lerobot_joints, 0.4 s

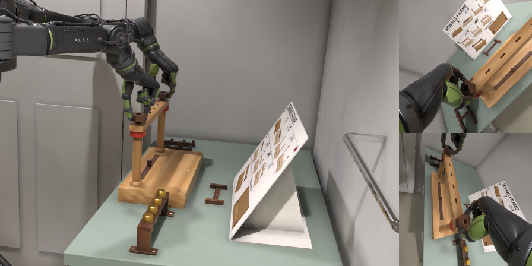R joints 87 34 -89 94 84 -52 5, 528 -43 239, 0 0 -100, 57 82 0, 21, tips 15 22 124, 16 71 125, 6 45 63, -10 41 57, -22 41 51. L joints 67 64 -65 107 64 -64 29, 521 286 236, -1 1 -100, -97 24 1, 21, tips 16 -22 124, 16 -72 125, 6 -44 63, -10 -41 57, -22 -42 52. Torso joints 459. Base. Camera 867 -1336 547, -13 96 -25, 99 15 7
{"right_j1.pos": 86.7, "right_j2.pos": 34.2, "right_j3.pos": -89.3, "right_j4.pos": 93.7, "right_j5.pos": 83.8, "right_j6.pos": -52.1, "right_j7.pos": 5.4, "right_grip.pos": 22, "right_thumb_x.pos": 14.8, "right_thumb_y.pos": 22.1, "right_thumb_z.pos": 123.9, "right_index_x.pos": 15.7, "right_index_y.pos": 71.4, "right_index_z.pos": 125.0, "right_middle_x.pos": 6.4, "right_middle_y.pos": 44.7, "right_middle_z.pos": 62.8, "right_ring_x.pos": -10.3, "right_ring_y.pos": 41.4, "right_ring_z.pos": 56.6, "right_little_x.pos": -21.7, "right_little_y.pos": 41.0, "right_little_z.pos": 51.3, "left_j1.pos": 66.9, "left_j2.pos": 63.8, "left_j3.pos": -65.1, "left_j4.pos": 106.5, "left_j5.pos": 64.3, "left_j6.pos": -64.1, "left_j7.pos": 29.1, "left_grip.pos": 22, "left_thumb_x.pos": 15.8, "left_thumb_y.pos": -22.3, "left_thumb_z.pos": 123.8, "left_index_x.pos": 15.9, "left_index_y.pos": -71.7, "left_index_z.pos": 125.1, "left_middle_x.pos": 6.4, "left_middle_y.pos": -44.5, "left_middle_z.pos": 62.9, "left_ring_x.pos": -10.2, "left_ring_y.pos": -41.5, "left_ring_z.pos": 57.0, "left_little_x.pos": -21.7, "left_little_y.pos": -41.6, "left_little_z.pos": 51.5, "t1.pos": 459.1, "forward.pos": 0.0, "left.pos": 0.0, "turn_left.pos": 0.0}

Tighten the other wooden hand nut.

{"right_j1.pos": 87.7, "right_j2.pos": 29.8, "right_j3.pos": -91.4, "right_j4.pos": 102.7, "right_j5.pos": 54.7, "right_j6.pos": -69.2, "right_j7.pos": 64.0, "right_grip.pos": 6, "right_thumb_x.pos": 17.1, "right_thumb_y.pos": 38.3, "right_thumb_z.pos": 119.9, "right_index_x.pos": 17.3, "right_index_y.pos": 55.5, "right_index_z.pos": 121.0, "right_middle_x.pos": 6.4, "right_middle_y.pos": 44.7, "right_middle_z.pos": 62.7, "right_ring_x.pos": -10.3, "right_ring_y.pos": 43.4, "right_ring_z.pos": 55.6, "right_little_x.pos": -21.7, "right_little_y.pos": 42.0, "right_little_z.pos": 50.3, "left_j1.pos": 66.3, "left_j2.pos": 61.1, "left_j3.pos": -61.9, "left_j4.pos": 90.9, "left_j5.pos": 95.9, "left_j6.pos": -64.1, "left_j7.pos": -28.2, "left_grip.pos": 6, "left_thumb_x.pos": 16.4, "left_thumb_y.pos": -37.3, "left_thumb_z.pos": 120.3, "left_index_x.pos": 17.7, "left_index_y.pos": -54.7, "left_index_z.pos": 121.1, "left_middle_x.pos": 6.3, "left_middle_y.pos": -44.5, "left_middle_z.pos": 62.7, "left_ring_x.pos": -10.5, "left_ring_y.pos": -41.7, "left_ring_z.pos": 56.9, "left_little_x.pos": -21.1, "left_little_y.pos": -40.7, "left_little_z.pos": 52.0, "t1.pos": 461.5, "forward.pos": -0.1, "left.pos": 0.0, "turn_left.pos": 0.0}
